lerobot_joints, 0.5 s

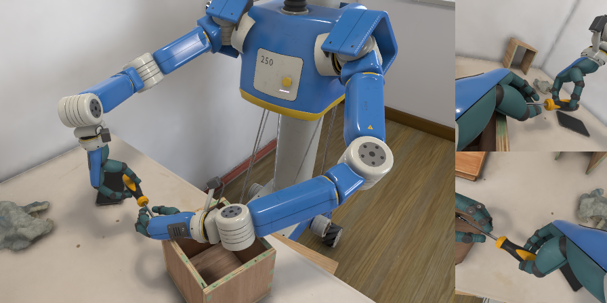R joints 66 31 -40 58 72 -97 60, 643 -96 862, -56 45 -69, 67 -24 -70, 23, tips 15 26 124, 24 63 125, 7 65 124. L joints 53 38 -54 65 137 -37 -4, 670 6 860, -28 -88 -38, -95 31 -1, 9, tips 15 -35 124, 24 -59 125, 6 -60 125. Torso joints 518. Base. Camera 1004 483 1443, -64 -49 -59, -61 79 0
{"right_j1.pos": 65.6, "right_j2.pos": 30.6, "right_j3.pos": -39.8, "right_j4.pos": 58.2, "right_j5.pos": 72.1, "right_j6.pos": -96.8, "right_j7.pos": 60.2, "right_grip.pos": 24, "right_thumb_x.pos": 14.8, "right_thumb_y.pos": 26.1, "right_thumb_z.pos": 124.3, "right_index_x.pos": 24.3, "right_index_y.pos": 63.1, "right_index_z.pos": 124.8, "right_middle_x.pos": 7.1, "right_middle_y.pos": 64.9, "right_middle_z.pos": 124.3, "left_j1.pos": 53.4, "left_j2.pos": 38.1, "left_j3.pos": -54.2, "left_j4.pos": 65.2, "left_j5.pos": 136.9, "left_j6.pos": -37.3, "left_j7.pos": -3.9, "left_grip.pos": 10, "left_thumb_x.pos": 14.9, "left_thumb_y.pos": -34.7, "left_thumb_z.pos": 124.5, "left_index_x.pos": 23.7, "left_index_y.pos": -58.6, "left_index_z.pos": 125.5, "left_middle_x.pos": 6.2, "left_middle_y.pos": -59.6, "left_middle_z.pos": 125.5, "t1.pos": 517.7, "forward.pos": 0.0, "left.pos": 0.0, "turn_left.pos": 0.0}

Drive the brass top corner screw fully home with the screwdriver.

{"right_j1.pos": 65.0, "right_j2.pos": 31.2, "right_j3.pos": -40.3, "right_j4.pos": 61.4, "right_j5.pos": 70.4, "right_j6.pos": -95.2, "right_j7.pos": 61.5, "right_grip.pos": 9, "right_thumb_x.pos": 23.8, "right_thumb_y.pos": 67.1, "right_thumb_z.pos": 105.3, "right_index_x.pos": 20.9, "right_index_y.pos": 44.0, "right_index_z.pos": 117.2, "right_middle_x.pos": 5.7, "right_middle_y.pos": 47.9, "right_middle_z.pos": 117.2, "left_j1.pos": 52.2, "left_j2.pos": 36.7, "left_j3.pos": -53.1, "left_j4.pos": 63.4, "left_j5.pos": 138.2, "left_j6.pos": -38.6, "left_j7.pos": -5.1, "left_grip.pos": 0, "left_thumb_x.pos": 15.9, "left_thumb_y.pos": -41.9, "left_thumb_z.pos": 123.7, "left_index_x.pos": 23.9, "left_index_y.pos": -52.1, "left_index_z.pos": 124.8, "left_middle_x.pos": 6.2, "left_middle_y.pos": -53.6, "left_middle_z.pos": 124.6, "t1.pos": 517.2, "forward.pos": 0.1, "left.pos": 0.1, "turn_left.pos": 0.0}
